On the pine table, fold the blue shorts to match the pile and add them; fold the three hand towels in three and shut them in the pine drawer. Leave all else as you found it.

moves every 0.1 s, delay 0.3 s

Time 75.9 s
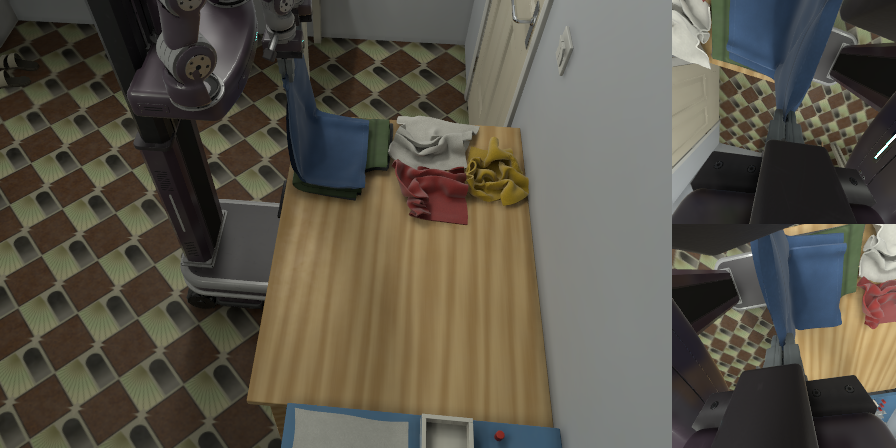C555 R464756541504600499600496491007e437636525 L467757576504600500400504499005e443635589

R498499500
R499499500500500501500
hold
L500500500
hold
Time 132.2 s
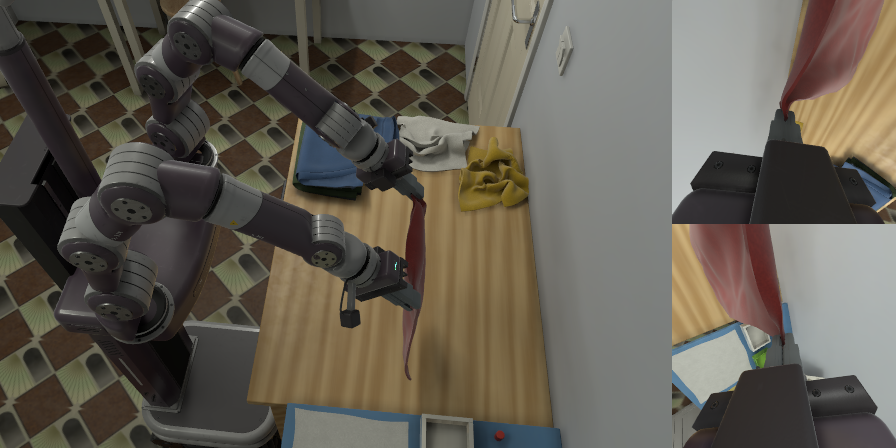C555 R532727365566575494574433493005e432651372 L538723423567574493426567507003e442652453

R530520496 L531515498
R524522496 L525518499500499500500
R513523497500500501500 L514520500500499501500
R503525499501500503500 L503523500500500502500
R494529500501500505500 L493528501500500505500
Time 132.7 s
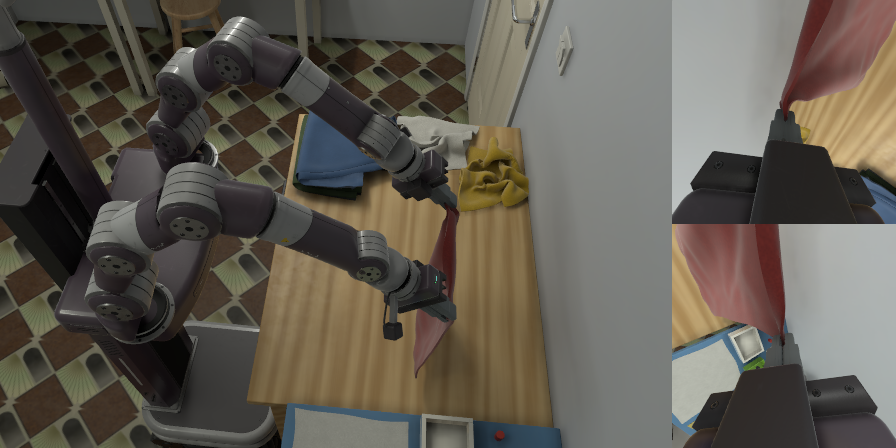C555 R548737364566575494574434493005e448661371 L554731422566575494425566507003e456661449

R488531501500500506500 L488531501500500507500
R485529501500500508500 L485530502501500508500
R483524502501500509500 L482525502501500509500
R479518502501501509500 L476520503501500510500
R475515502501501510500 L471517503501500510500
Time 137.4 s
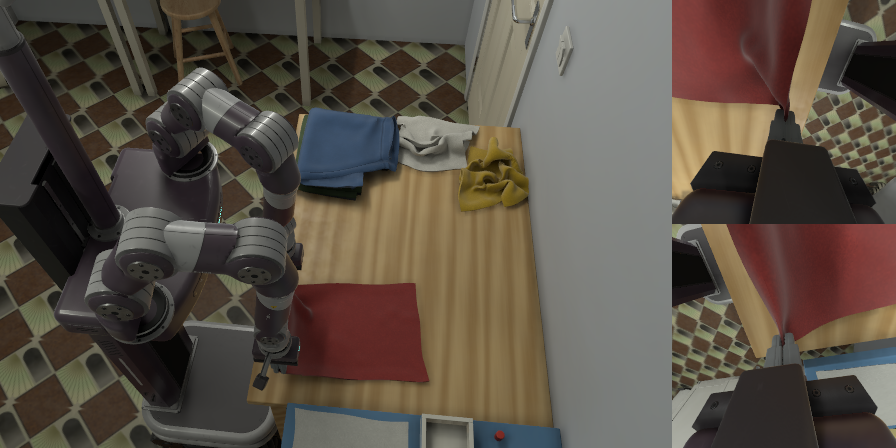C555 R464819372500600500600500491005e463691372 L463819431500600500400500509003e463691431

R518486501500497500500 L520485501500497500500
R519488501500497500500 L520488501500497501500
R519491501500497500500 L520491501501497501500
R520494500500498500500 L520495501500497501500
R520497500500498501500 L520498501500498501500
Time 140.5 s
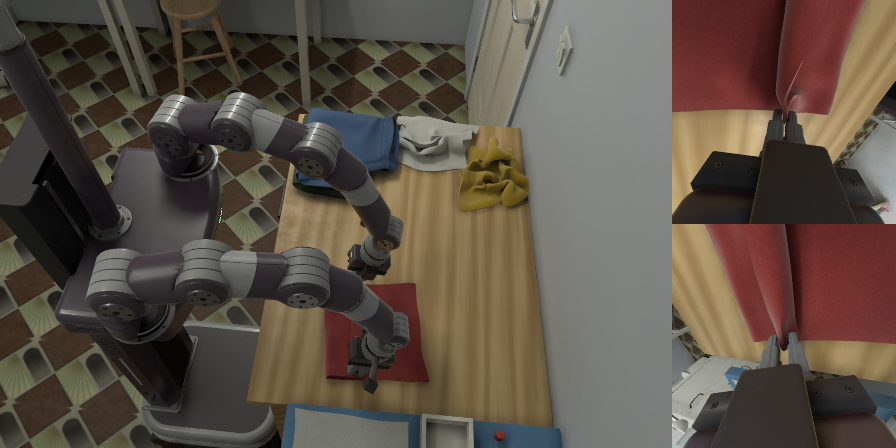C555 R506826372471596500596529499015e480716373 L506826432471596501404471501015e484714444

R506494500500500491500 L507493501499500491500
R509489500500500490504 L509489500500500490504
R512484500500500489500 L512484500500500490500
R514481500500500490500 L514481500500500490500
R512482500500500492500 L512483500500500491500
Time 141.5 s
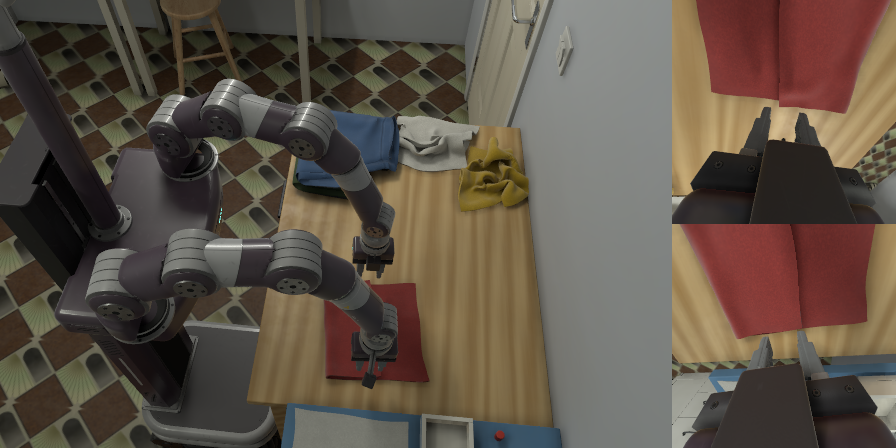C555 R514816372496600501600504499037e477702373 L515817432496600499400496501037e481701444

hold
hold
R498499501 L498499501
hold
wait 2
B500504500
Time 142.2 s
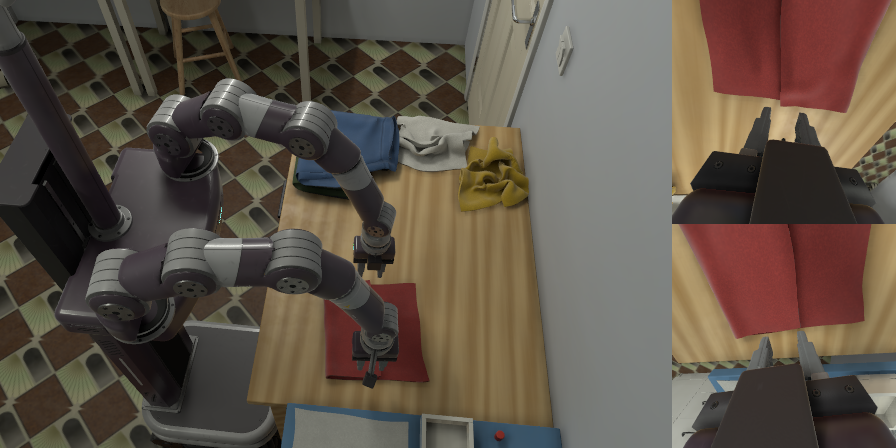C555 R514816372496600501600504499037e477701373 L515817432495600500400495501037e481701444

B501516500
L499499501500500499500 B502533499
B502546499
B502550500
B502547500
B502535500
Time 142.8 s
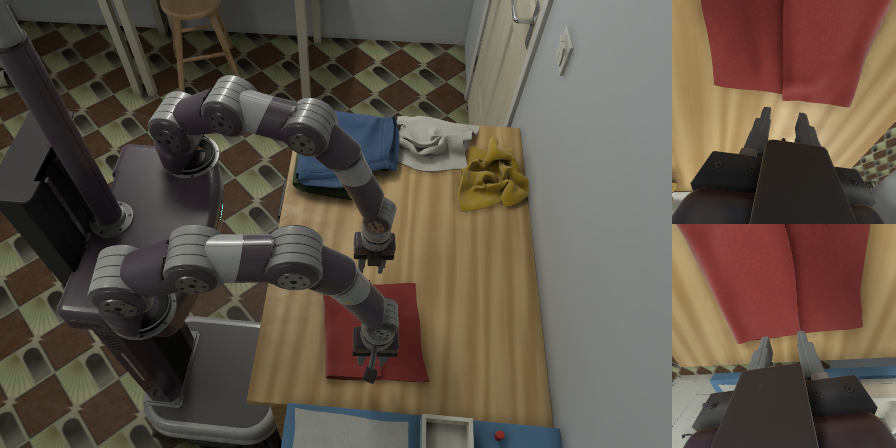C555 R515817379496600501600504499037e478701384 L516816440496600500400496501037e483701456

R498500494 B501518500
B506504500
B518499500
B532499500
B543500500
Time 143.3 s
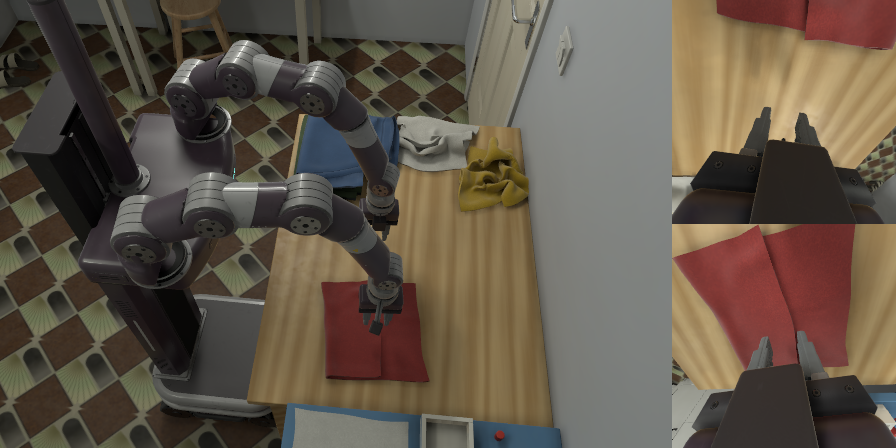C555 R518816399496600500600504499037e481702398 L519817460496600499400496501037e486701470

B547500501
B546500501
B537500500
B524500500
hold
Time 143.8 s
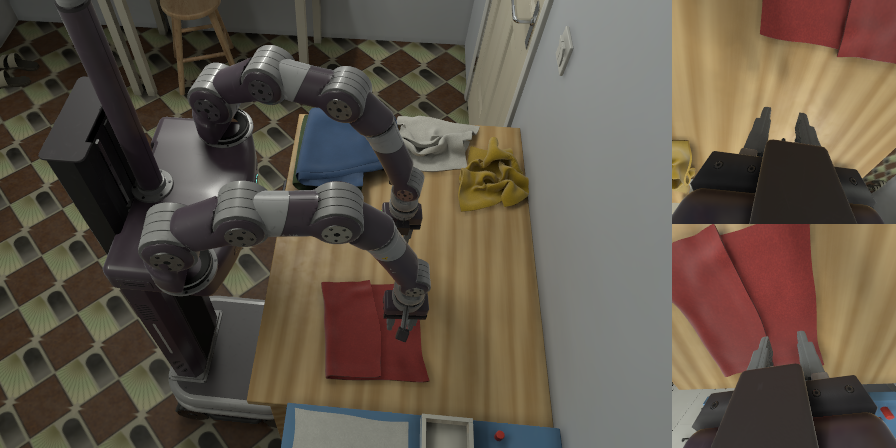C555 R538817396496600501600504499037e502702396 L539817457496600500400496501037e506701468

L495497501
hold
hold
hold
hold
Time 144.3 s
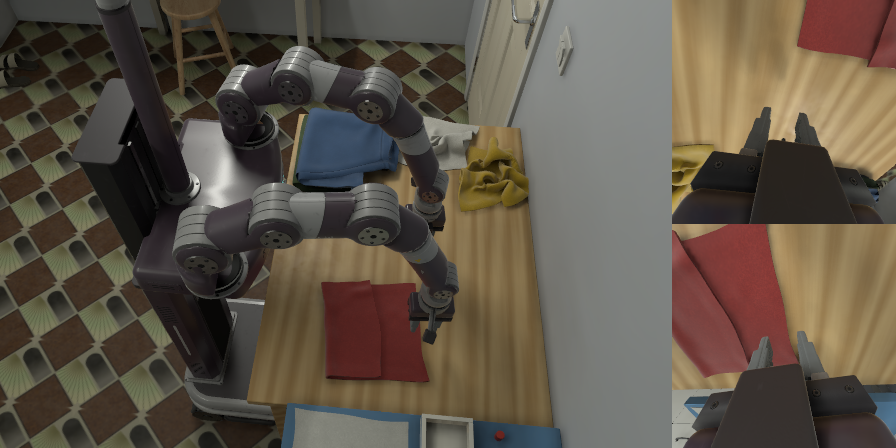C555 R545816395497600501600503499037e508701396 L546816456496600500400496501037e512701468

hold
hold
hold
hold
R499501496 L499501496
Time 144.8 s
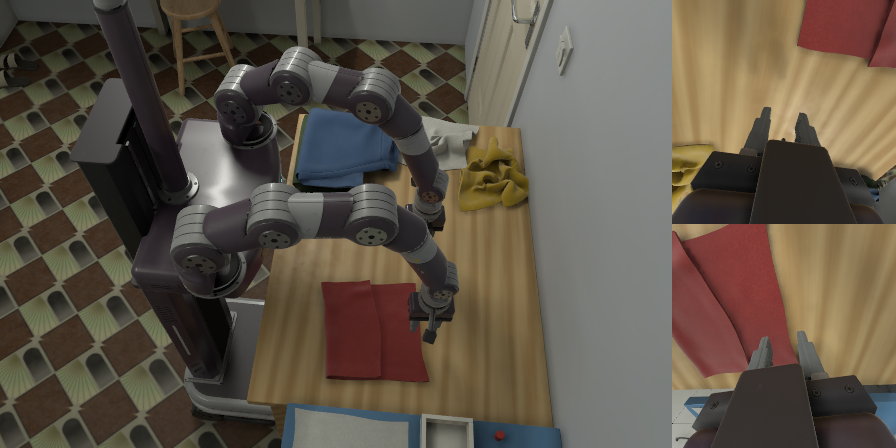C555 R546817395496600501600504499037e508701396 L546817456496600500400496501037e512701468

R499503491 L497503490
R499505485500499500500 L495504482
R498506480500498501500 L494506477
R498506477 L494507475500499501500
R498507477500499500500 L494507475
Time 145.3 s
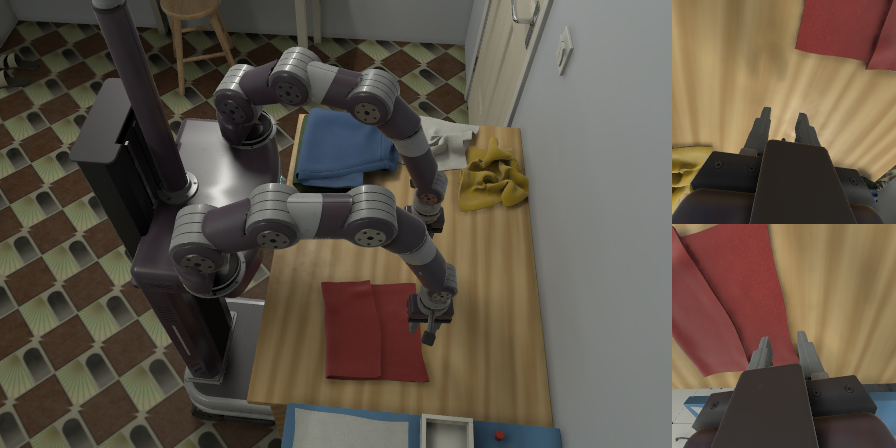C555 R545818393496600501600504500037e508703393 L546818453496600500400496501037e512702465

R498507478499498500500 L494507475
R498507478 L493507475
R498507478499499501500 L494507475500500501500
R499507479500499501500 L494507477
R498505483500499500500 L495505481
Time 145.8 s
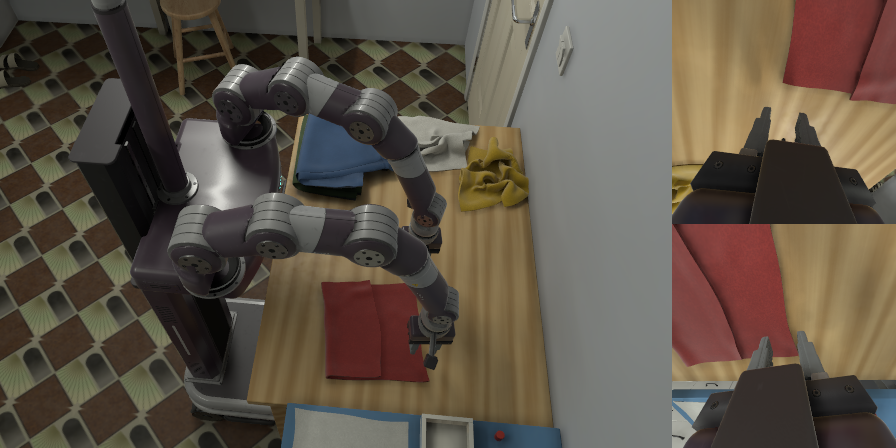C555 R545822381495600500600505503037e509707386 L543822439495600500400495500037e510708456

R499503489 L496503487
R498501495499499500500 L498501494
hold
hold
hold
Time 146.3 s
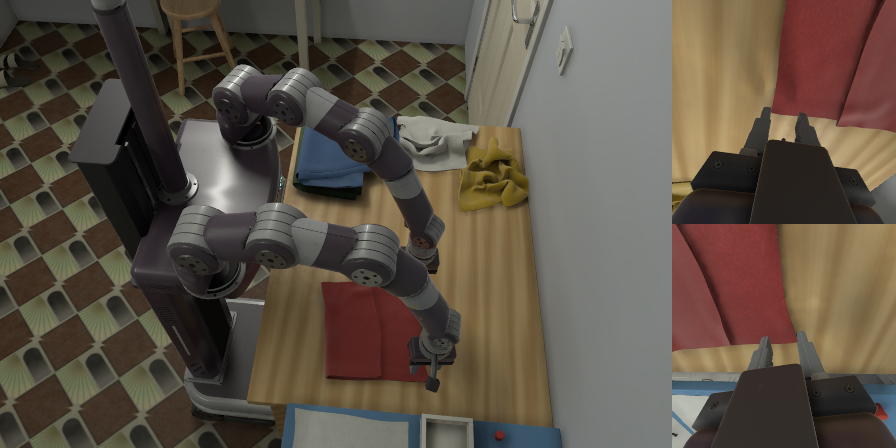C555 R544825372494600500600506504037e508711381 L541825429494600501400494499037e508712451

hold
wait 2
L500499501
hold
hold
L499499501
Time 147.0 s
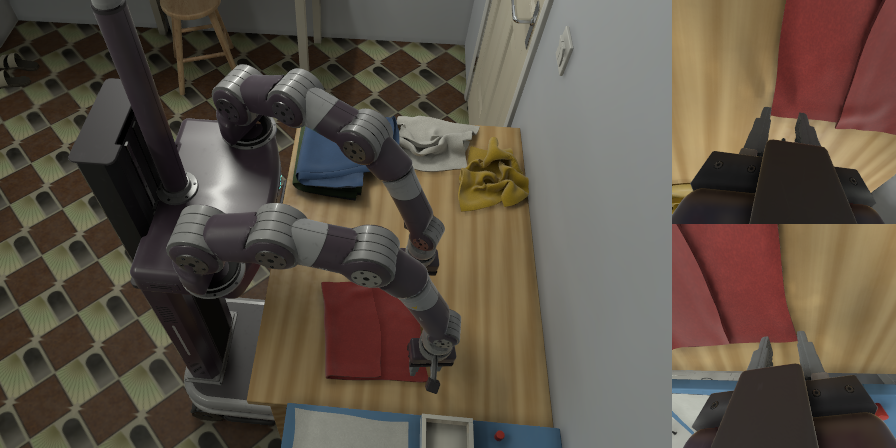C555 R544825372494600500600506505037e509711381 L541825429494600500400494500037e508712451

hold
R499501501 L499501501
R500505501 L499505501
R500508501 L499509501499499500500
R500509500 L499510501
R499509501500501500500 L499509501
R500509501 L499509501
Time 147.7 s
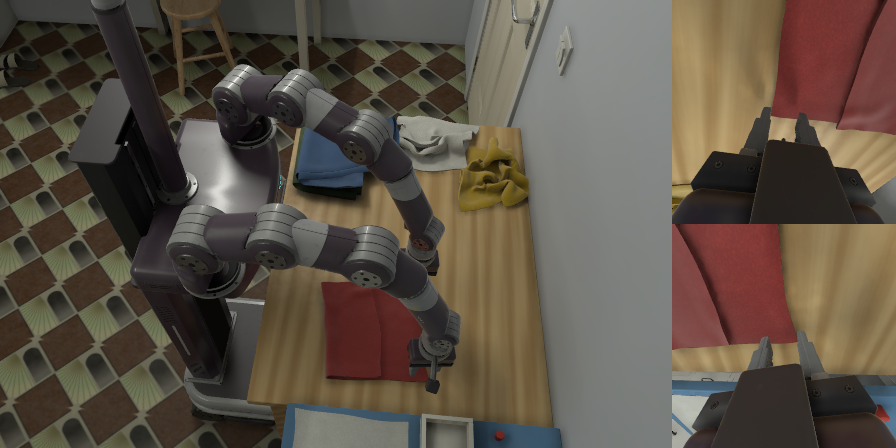C555 R545827372494600500600506505037e509713381 L541826429494600500400494499037e508714451

R499507501 L499507501
hold
hold
hold
hold
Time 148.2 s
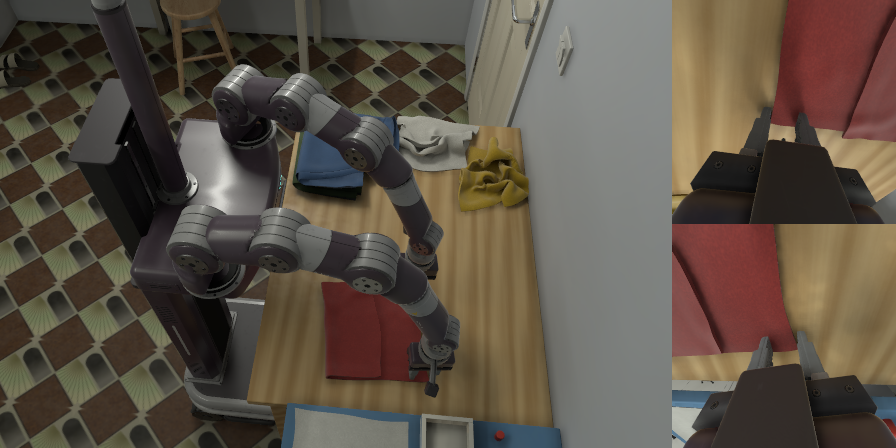C555 R545831372493600500600507504037e509717381 L541831429494600500400494499037e509718451

hold
R500499501
hold
hold
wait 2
R499500501 L499501501
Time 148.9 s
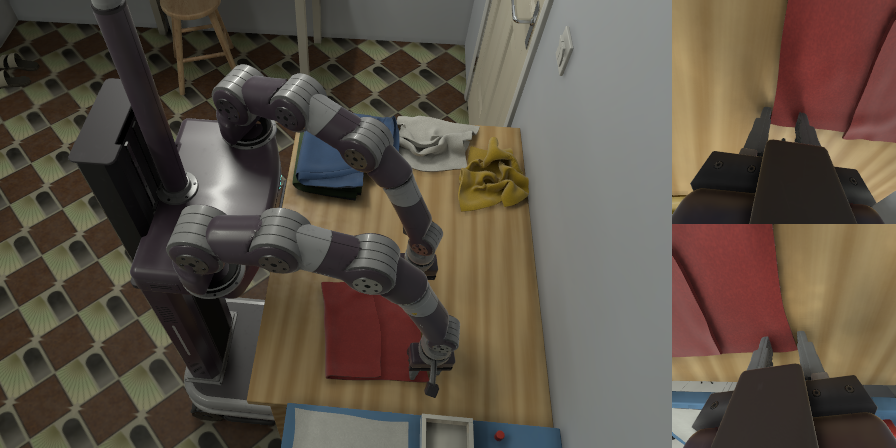C555 R545831372494600500600506504037e509717381 L541831429494600499400494499037e509718451

R499502501 L499502501
R499502501 L499502501
R499502501 L499502501
R499502501
R499503500 L499502501
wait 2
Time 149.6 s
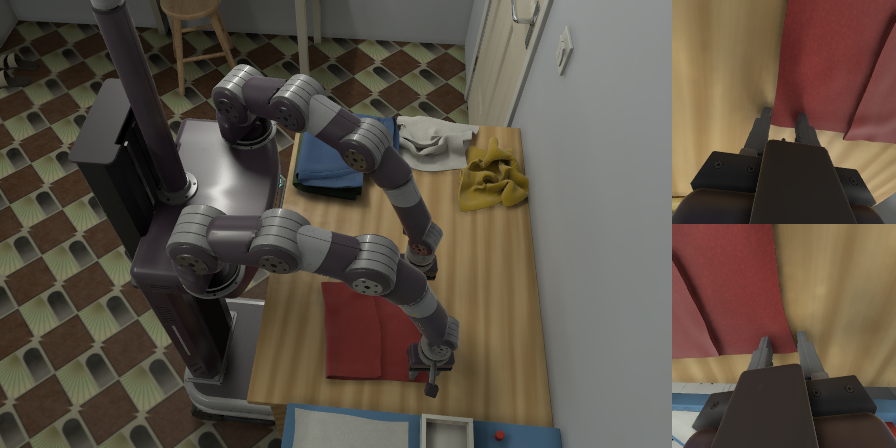C555 R545832372494600500600506504037e509718381 L541832429494600499400494499037e509719451

hold
R499502501500500500497 L499502501500500500497
L499502501500500501500
R498502500500500501494 L498501501500500501495
L498502501500500502500
R499502500500500501496 L498502501500500502496
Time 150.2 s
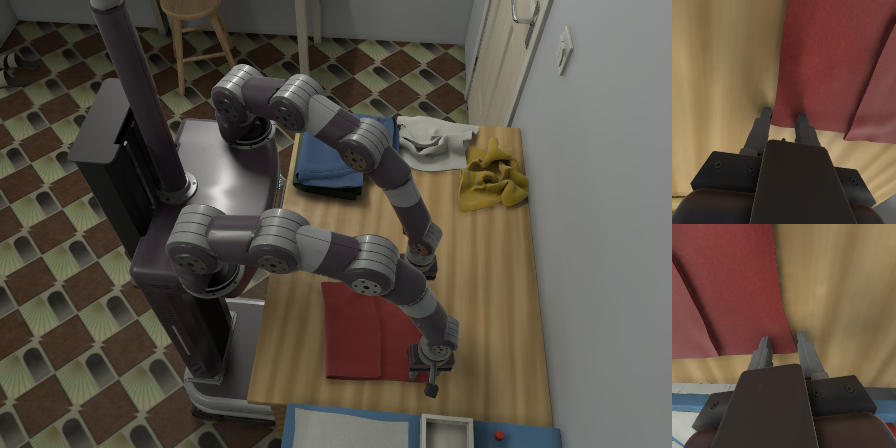C555 R545833372494600500600506504034e509718381 L541832429494600499400494499034e509719451

R499501500500500501500 L498502501500500502500
R499502501500500501495 L498502501500500502495
R498502501500500502500 L498502501500500502500
R498502501500500502496 L498502501500500502496
R498502500500500502500 L498502501500500503500
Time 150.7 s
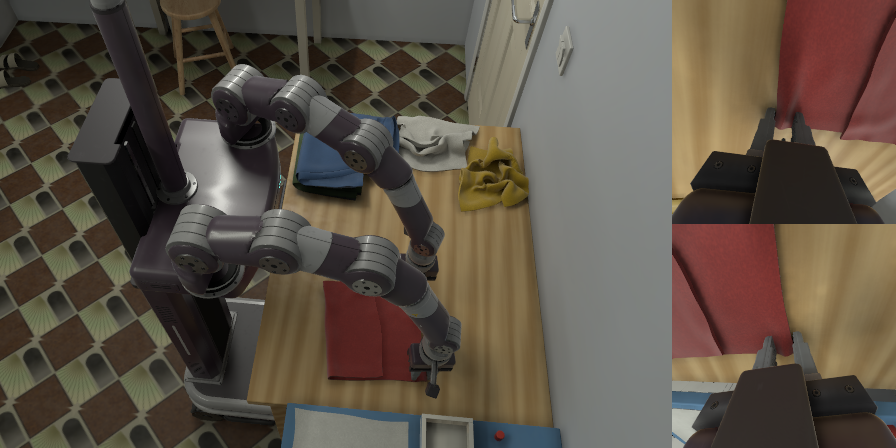C555 R545832372491600500600509504023e509719381 L541832429492600500400492499022e509720451

R499502500499500502495 L498501501500500503496
R499502500499500502500 L498502501500500503500
R499502500500500501493 L499502501500500502493
R499502500500500500493 L499502501500500501493
hold
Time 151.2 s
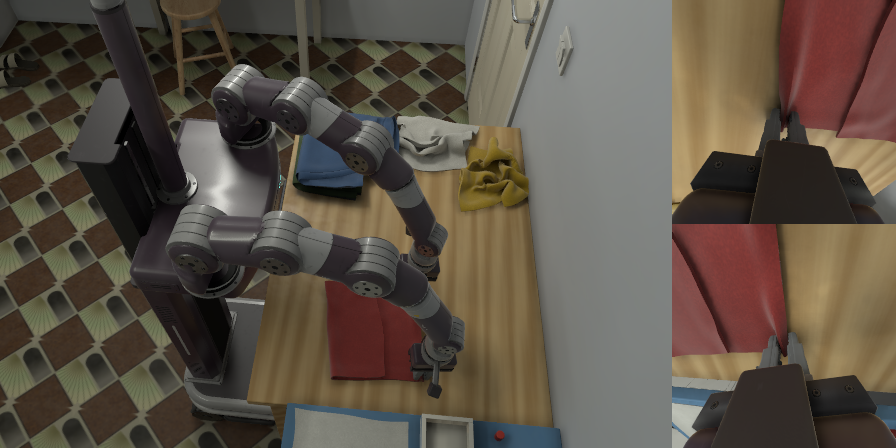C555 R544832372487599500599513504015e510721381 L540832429487599500401487499014e510722452

hold
hold
hold
hold
R499501500
hold
R499502500
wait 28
R499503500
R499502500
L499503501
hold
L499502501
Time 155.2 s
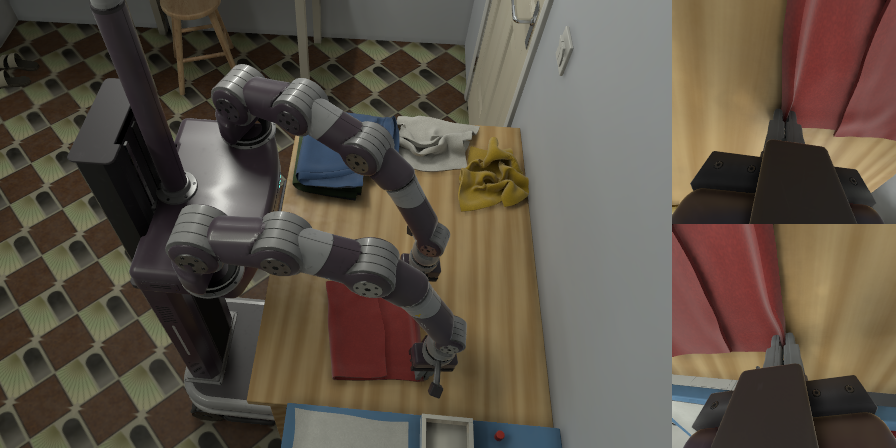C555 R544832372486599500599514504007e510721381 L540832429486599500401486499007e510722452

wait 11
L499503501
hold
hold
hold
R498497500 L498497501501500499500
R497491500500500499500 L497491501501500498500
R495483500500500497500 L494484500500500497500
R492476501500500496500 L491477500500500496490
R490476501500500496500 L489476500501500496500
R489479500500500496500 L488480500501500496500
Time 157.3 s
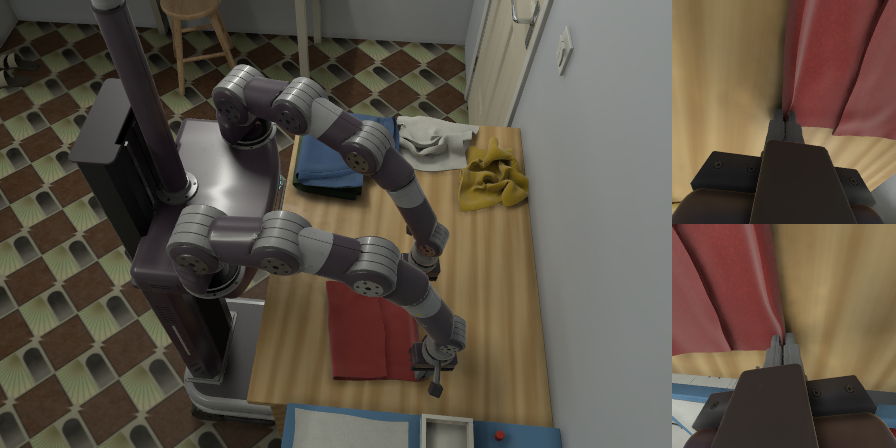C555 R544830372487599500599513504007e509716381 L540830429487599500401487499006e509717451

R486483500500499496500 L486483500500500496500
R484484500500499496500 L483484500500499495500
R481485500500499496500 L479486500500499495500
R478487500500500496500 L476487501500499496500
R477489500500500495500 L474489500499499496500
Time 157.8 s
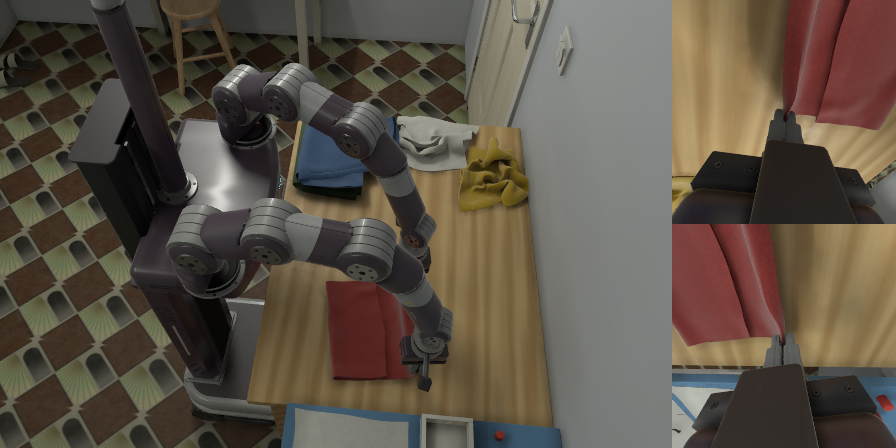C555 R538820372496600500600504505007e506701380 L534820429495600501400495499005e504703449

R477492501500499495500 L474492500499498495500
R477496501499499496500 L475497500500498495500
R477500501499500496500 L476501500500499495500
R477505501500500495500 L477505500500499495500
R477508500500500495500 L476508500499499495500
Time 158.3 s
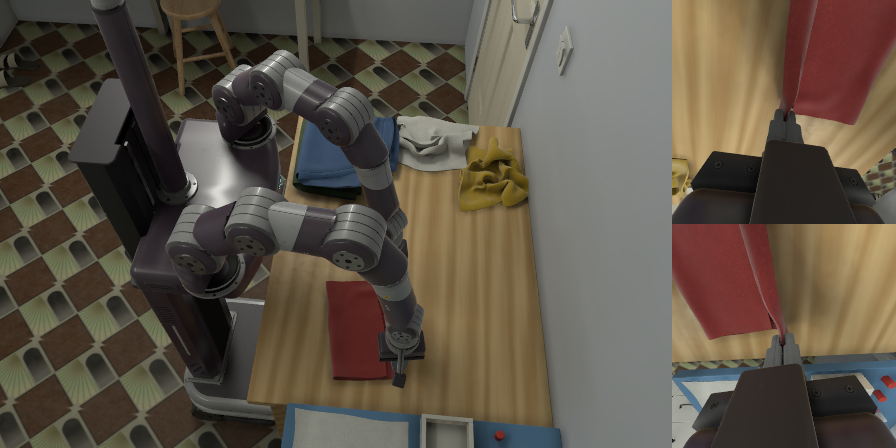C555 R527815371504600500600496506007e500692378 L521814429505600500400505496005e495694446

R477510500499500495500 L476510500499499496500
R477512501499500496500 L477512501499499496500
R477515502500500497500 L479514502
R480516502500500498500 L482515502500500497500
R485514501500500498500 L486513501
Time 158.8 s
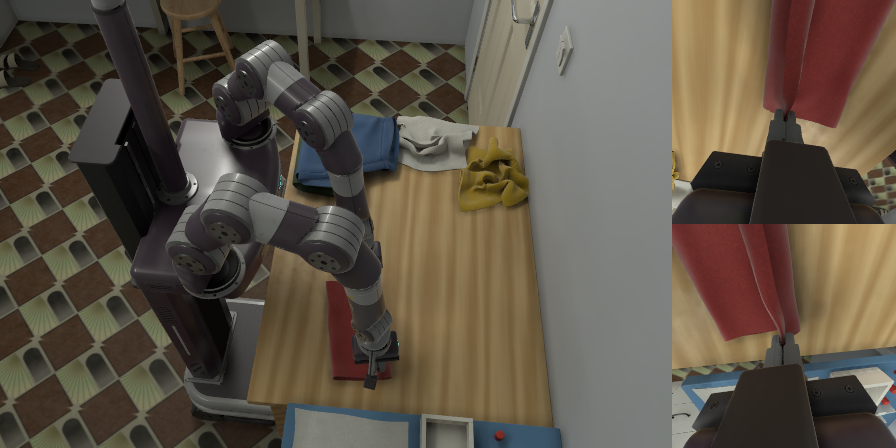C555 R516818371513599498599487506006e487696379 L510818428513599499401513494004e484697446

R489509501 L490509501499500498500
R493504501 L495504501
L498501501
hold
hold
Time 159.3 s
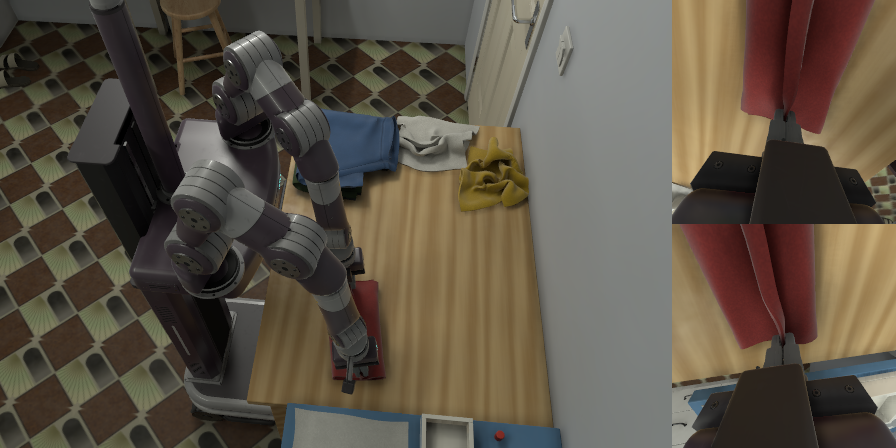C555 R509825371517599498598484506006e476703381 L502825428517599499402517494004e477704448

hold
hold
R498499501500500500507 L498499500500500500510
R498499501500500500528 L498498500500500500530
R497497502500500501500 L498496501500500501500
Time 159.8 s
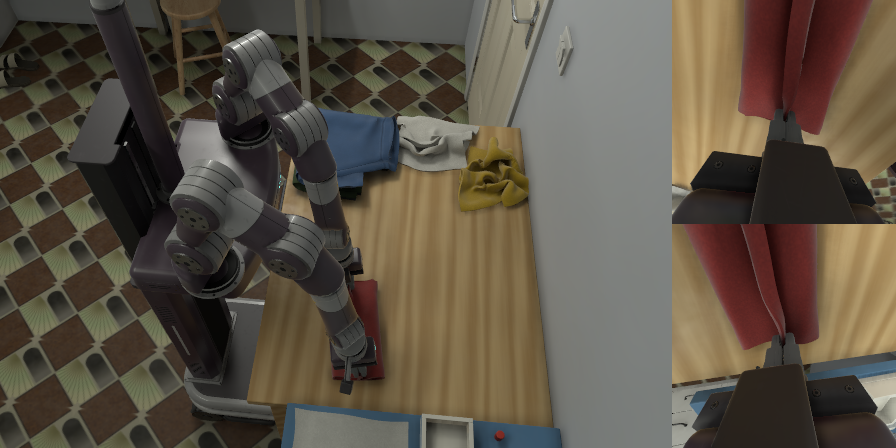C555 R508825371517599498598484506006e476703381 L502825428517599499402517494004e477704448

R497494502500500502503 L498493501501501503503
R499487502500501504500 L499488502501501504500
R500481501501502506500 L500481502501502506500
R501477502501502507500 L502477502500502506500
R501477503501502506500 L503477504501502506500
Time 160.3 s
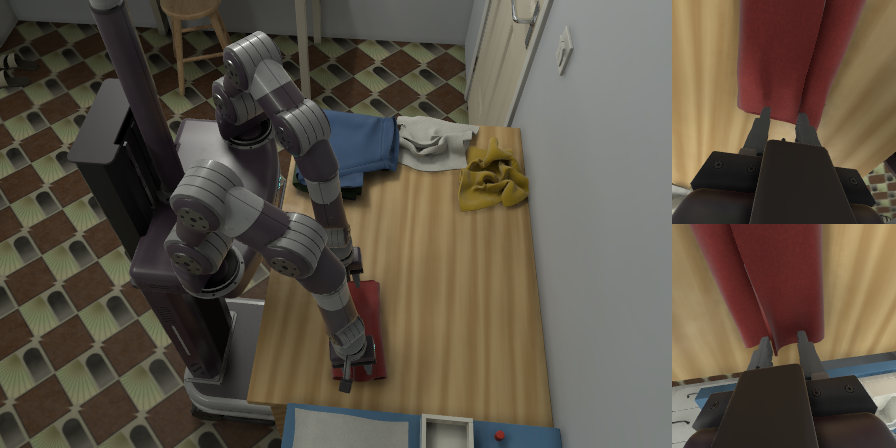C555 R508823371514599498599486506038e480699380 L501822428513599499401513495038e479700446

R503479505501502505500 L505480505501502505500
R505482507500503504503 L507483507501503504503
R508486509500503503500 L510487507500503503500
R510489511501502503500 L512489507500502502500
R510491510500502503500 L512491507501502502500
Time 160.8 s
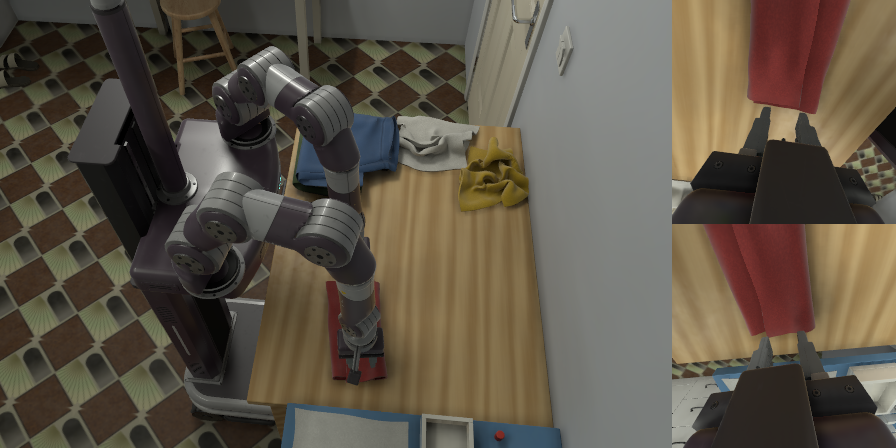C555 R510812373504600499600496501041e494686378 L504811430504600500400504499039e490687442

R508492508 L510492506
R506494506500501501500 L507494505500501501500
L503497502
L501499501
hold
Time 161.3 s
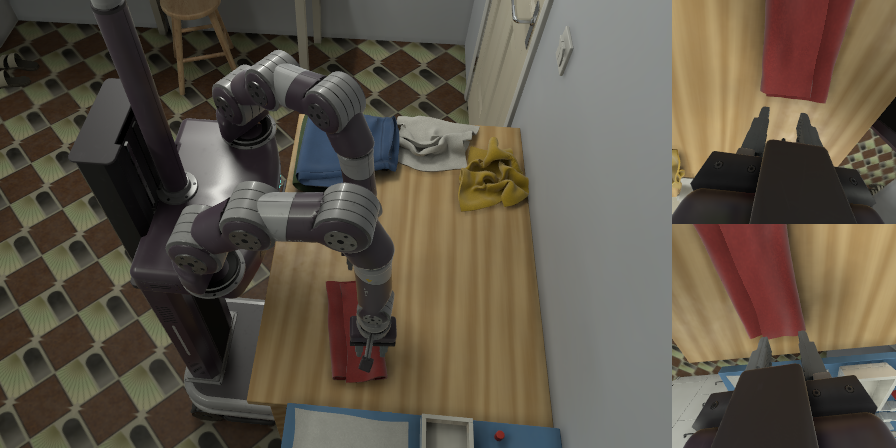C555 R515807377500600500600500498041e498682381 L510807433500600500400500502041e494684446

hold
B502502500
B506509500
B514520500
B521532501
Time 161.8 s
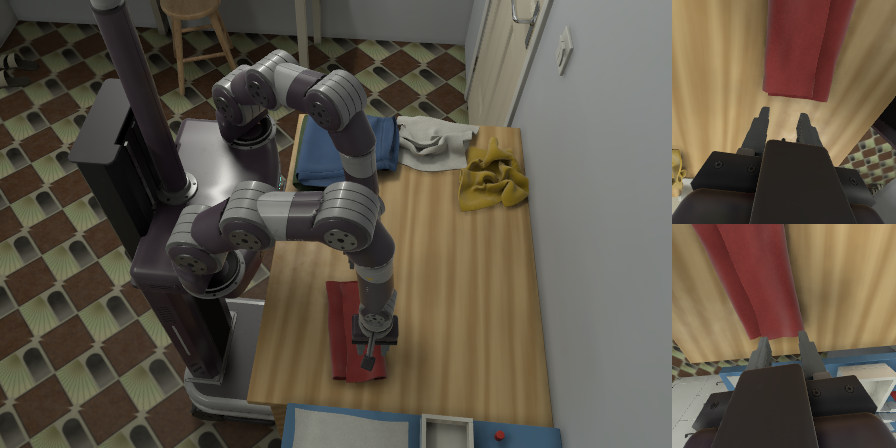C555 R515807377500600500600500498041e499682382 L510807433500600500400500503041e494684446

B528541501
B532548501
B535552501
B536553501
B535551501
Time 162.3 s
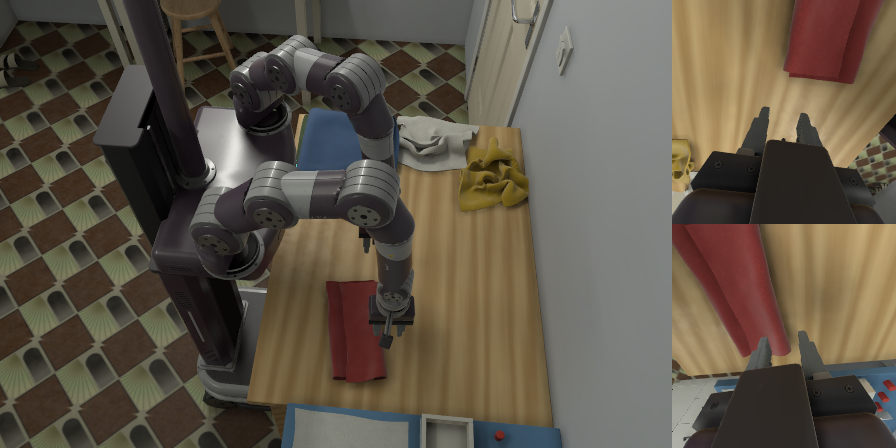C555 R529807394500600500600500498041e512682398 L524807449500600500400500502041e508684463

B532547501
B527540501
B521531501
B514520500
B506509500
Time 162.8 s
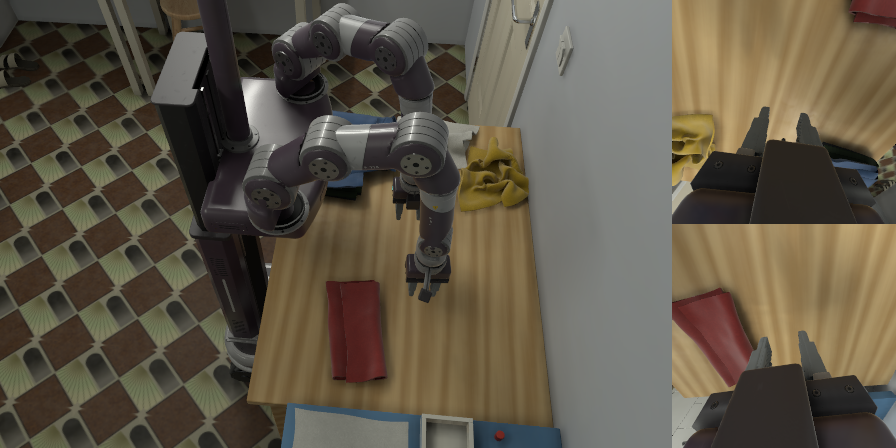C555 R549807418500600500600500499041e532682421 L544807473500600500400500502041e527683486

hold
hold
hold
hold
hold
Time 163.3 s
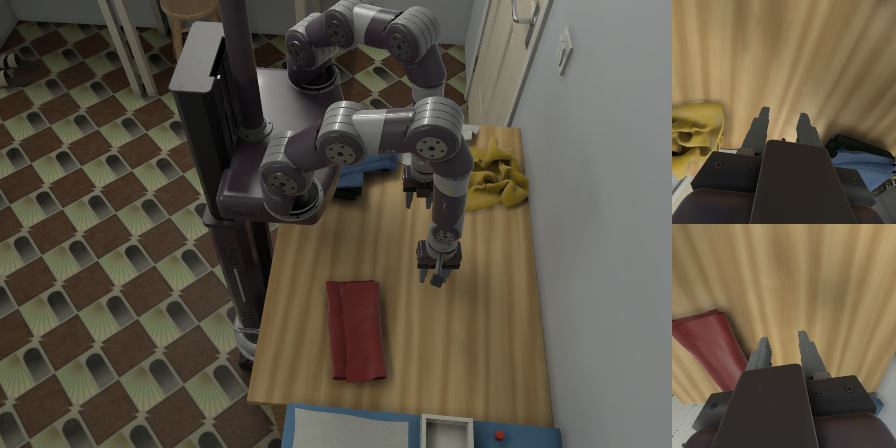C555 R552807422500600500600500499041e536682426 L547807478500600500400500502041e531683491

hold
hold
hold
R501499504500503500500 L505498504500497500500
R504498509500507500500 L512497508500494499500
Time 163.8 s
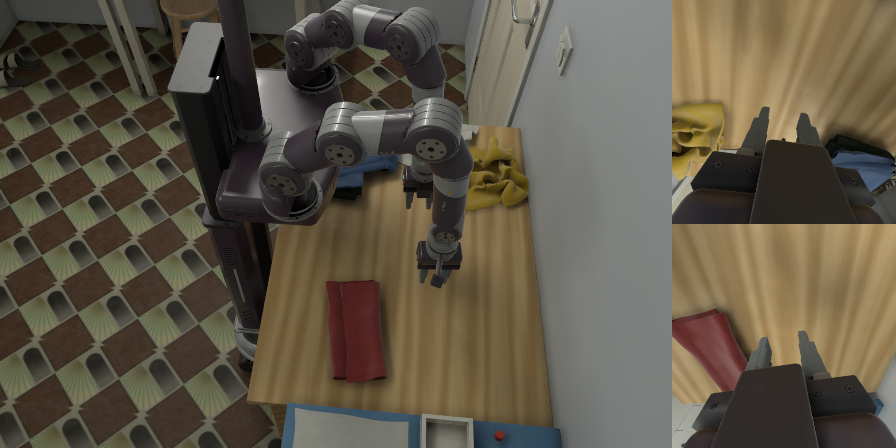C555 R553807422500600500600500499041e536682426 L547807478500600500400500502041e531684491

R507497516500512500500 L520495514499491499500
R509497520500516500500 L526493517499488498500
R509497522499518500500 L528493518499486498500
R509497522499518500500 L528493517499486498503
R510498521500518500500 L528494516500486498500
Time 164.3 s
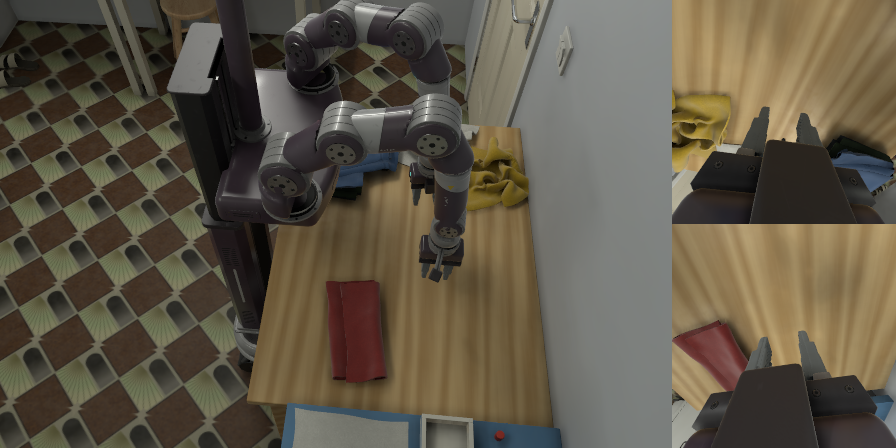C555 R555807428500600500598500483041e537682431 L555805482502600500401501489041e535683496

R510498521500518500500 L528495515500486498500
R509499521500518500500 L527496514500486498500
R509499521500518499500 L526496513499487498500
R508499520500518500500 L525497512499487498500
R508499520500518500500 L524498511499486497500
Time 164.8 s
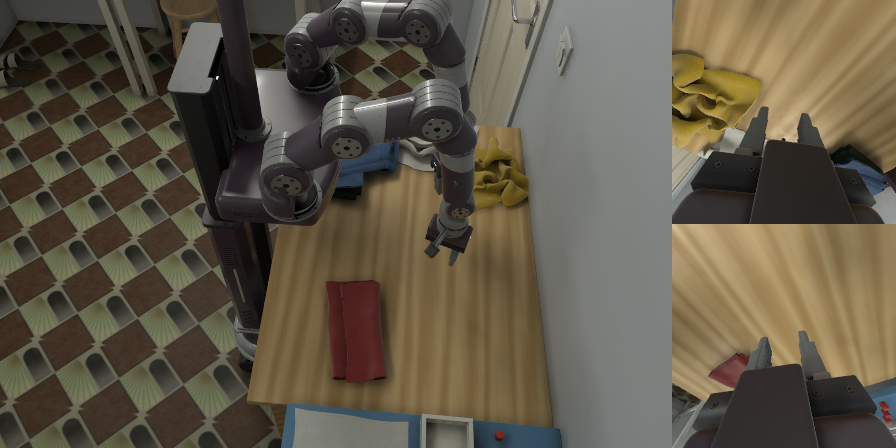C555 R561806439500600499587500452041e538683440 L570803490504600499407504464044e540683504

R509499521501518500500 L524499510499485497500
R509499521501518499500 L524499509499486497500
R508500520500518499500 L524499508498486497500
R508501520500518500500 L522499508498485497500
R508501520500517500500 L522499508498485497500
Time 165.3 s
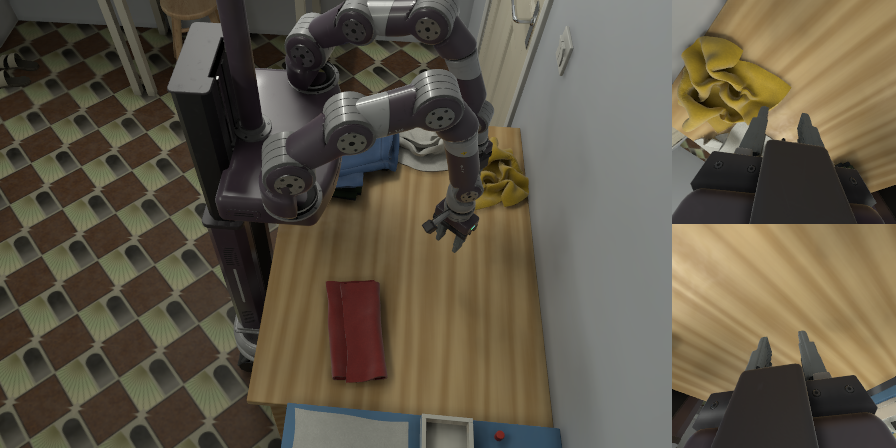C555 R566806450500600500567500425041e539684448 L584802496509600499419506442044e545686510

R509501520500517500500 L522500507498486498500
R509501520500518499500 L522500506498486497500
R508502520500518499497 L521501505498486497500
R507503520500518500500 L520501505498485497500
R508502519501517500500 L519501504498486498503
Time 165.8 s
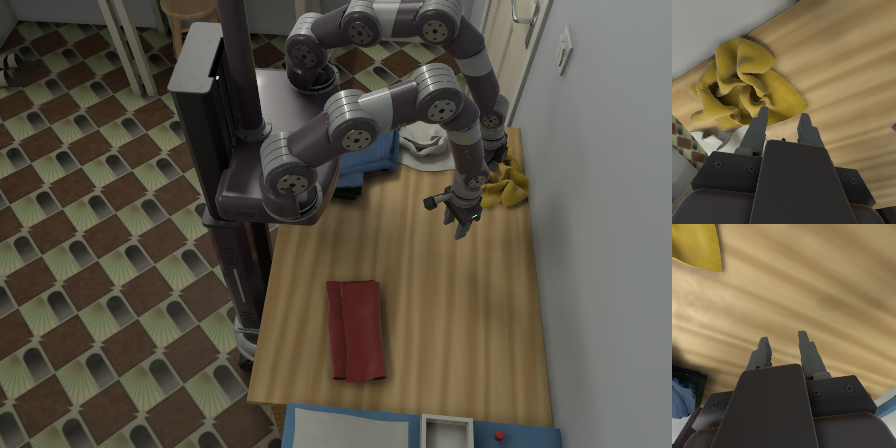C555 R571807460500600499539499408041e540687455 L596803500513599498438506422044e548690513

R506502515501514500500 L515500503499489498500
R504501510500509499500 L510500501499492498500
R501500505500505499500 L504500500
hold
hold
